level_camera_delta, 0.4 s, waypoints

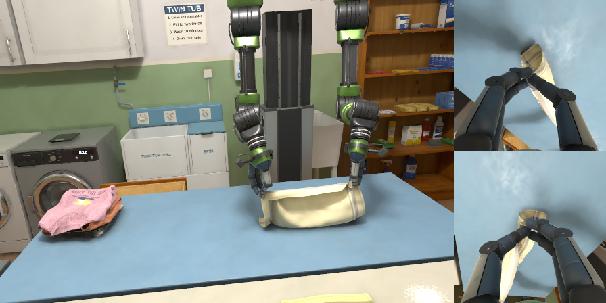R 83 455 978, -1 100 7, -49 -6 87, 0, tips 0 -9 143, 12 1 146, -12 2 146. L 403 455 1007, -1 100 7, -46 6 -89, 0, tips 0 4 144, 12 -5 146, -12 -8 147. Base. Camera 1458, -2 31 95, 100 6 0

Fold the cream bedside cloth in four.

R503532469501500500501t500521488i500481489m500481489 L503531470501498500500t500474484i500520489m500523488 B500500500
